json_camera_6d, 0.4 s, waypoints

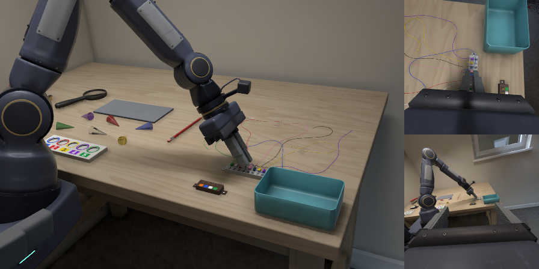R -178 57 318, 43 -29 86, 90 23 -38, 110. L 94 55 871, 51 85 15, -48 42 -77, 7. Camera 1282, -7 -89 -45
{"right": {"position": [-0.178, 0.057, 0.318], "rotation": [0.090, -0.930, -0.356, 0.898, 0.230, -0.376], "gripper": 0.110}, "left": {"position": [0.094, 0.055, 0.871], "rotation": [0.716, -0.319, -0.621, -0.479, 0.422, -0.770], "gripper": 0.007}}

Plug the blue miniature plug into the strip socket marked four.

{"right": {"position": [-0.178, 0.056, 0.318], "rotation": [0.089, -0.931, -0.355, 0.898, 0.229, -0.376], "gripper": 0.110}, "left": {"position": [0.093, 0.057, 0.873], "rotation": [0.693, -0.361, -0.624, -0.471, 0.427, -0.771], "gripper": 0.005}}
